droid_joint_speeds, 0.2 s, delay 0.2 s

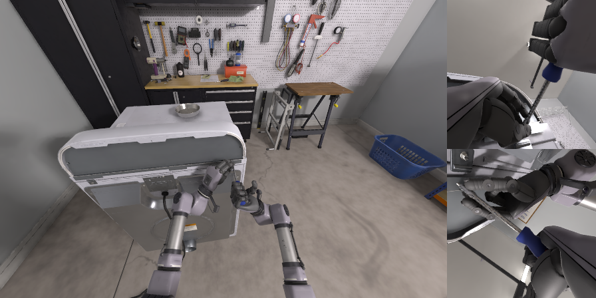R joints 28 -1 71 142 -80 100, 572 -65 968, 9 0 100, -3 100 1, 17, tips -1 10 122, 22 44 70, 5 41 68, -11 35 61, -26 34 56. L joints 34 -8 68 121 -45 -110, 698 -34 904, 70 -71 -4, -3 3 -100, 7, tips 15 -37 124, 22 -62 125, 5 -57 125, -11 -37 59, -27 -36 54. Torso joints 262. Base. Head 0 40. Camera 244 0 1385, 77 0 -64, 0 -100 0

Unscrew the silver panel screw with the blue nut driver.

[0.51, -0.01, -0.91, 0.13, -0.97, -0.70, 0.82, 0.000, 0.000, 0.000, 0.000, -0.003, -0.006, 0.000, -0.003, -0.005, 0.000, 0.000, 0.000, 0.000, 0.000, 0.000, 0.01, -0.02, -0.01, 0.00, 0.00, -0.02, 1.00, 0.000, 0.000, 0.000, 0.000, 0.000, 0.000, 0.000, 0.005, 0.000, 0.000, 0.000, 0.000, 0.000, 0.000, 0.000, -0.001, 0.000, 0.001, 0.00, 0.00, 0.00]
